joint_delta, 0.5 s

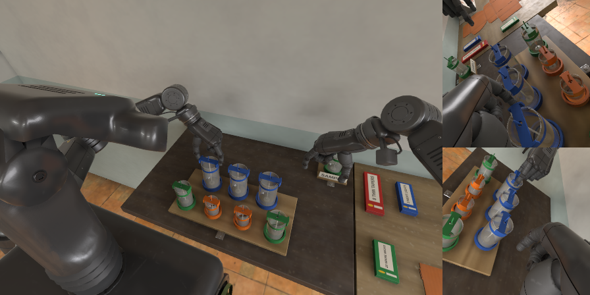R joints 119 66 -100 97 129 -76 -49, 439 -271 203, 0 -1 -100, 18 98 -1, 52, tips 15 1 124, 15 92 125, 6 44 74, -10 40 66, -21 39 60. L joints 85 37 -67 100 107 -77 -27, 431 61 141, -9 0 -100, 0 100 0, 43, tips 15 -7 124, 15 -85 125, 6 -44 64, -10 -42 58, -22 -41 52. Torso joints 254. Base. Camera -5 -198 652, 66 32 -68, 39 -92 -6

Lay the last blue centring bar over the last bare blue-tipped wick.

R500500500500500500500501t500500500i500500500m500500499r500500500l500500500 L492502498503494506496485t501495500i500506500m500500500r500501501l500500500 B500500500
